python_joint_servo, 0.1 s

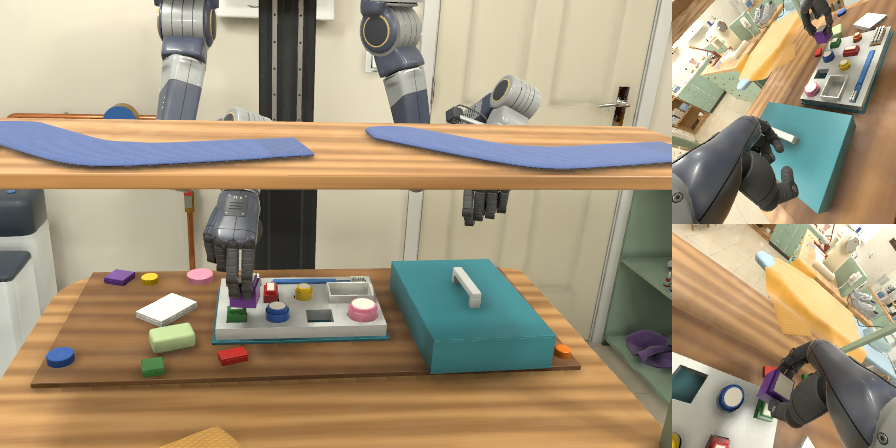R joints 5 35 -35 82 -3 -81 38, 584 -89 107, 0 0 -100, 99 -16 0, 35, tips 15 20 124, 23 71 125, 6 70 126, -10 42 56, -22 42 51. L joints 45 25 -17 101 41 -102 -46, 455 310 151, 0 0 -100, -82 58 0, 11, tips 18 -28 107, 17 -66 108, 6 -44 74, -10 -40 66, -21 -39 60. Torso joints 689. Base. Camera 1468 -67 541, -93 12 -35, 11 99 4
right.servo_j([0.093, 0.609, -0.605, 1.425, -0.054, -1.420, 0.665])
right.gripper.move(0.035)
right.move_thumb(0.015, 0.020, 0.124)
right.move_index(0.023, 0.071, 0.125)
right.move_middle(0.006, 0.070, 0.126)
right.move_ring(-0.010, 0.042, 0.056)
right.move_little(-0.022, 0.042, 0.051)
left.servo_j([0.782, 0.440, -0.291, 1.770, 0.711, -1.786, -0.807])
left.gripper.move(0.011)
left.move_thumb(0.018, -0.028, 0.107)
left.move_index(0.017, -0.066, 0.108)
left.move_middle(0.006, -0.044, 0.074)
left.move_ring(-0.010, -0.040, 0.066)
left.move_little(-0.021, -0.039, 0.060)
torso.move(0.689)
base.move(0.000, 0.000, 0.000)

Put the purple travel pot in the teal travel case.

right.servo_j([-0.005, 0.628, -0.626, 1.395, -0.055, -1.418, 0.708])
right.gripper.move(0.020)
right.move_thumb(0.016, 0.036, 0.121)
right.move_index(0.023, 0.064, 0.124)
right.move_middle(0.006, 0.062, 0.123)
right.move_ring(-0.010, 0.044, 0.055)
right.move_little(-0.021, 0.042, 0.051)
left.gripper.move(0.012)
left.move_index(0.017, -0.065, 0.108)
left.move_ring(-0.010, -0.040, 0.065)
